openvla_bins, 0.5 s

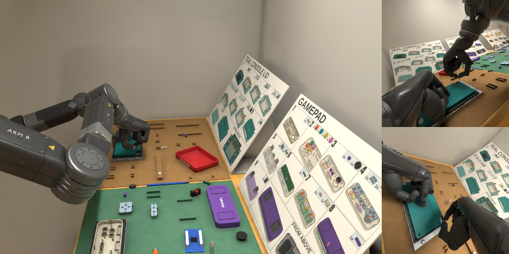R -177 68 1093, 1 91 40, 72 -29 63, 0, tips 19 35 106, 19 54 108, 7 45 63, -10 43 56, -22 42 51. L -223 50 1158, 40 90 -17, -85 44 29, 0, tips 21 -44 80, 17 -51 125, 6 -43 74, -10 -40 66, -22 -39 60. Base. Camera 538, -1 -91 -41

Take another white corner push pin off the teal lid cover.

178 148 85 128 128 128 0 128 127 129 128 128 129 128 128 128 128 128 128 128 128 128 128 128 128 128 128 128 0 128 128 128 128 128 128 128 128 128 128 128 128 128 128 128 128 128 128
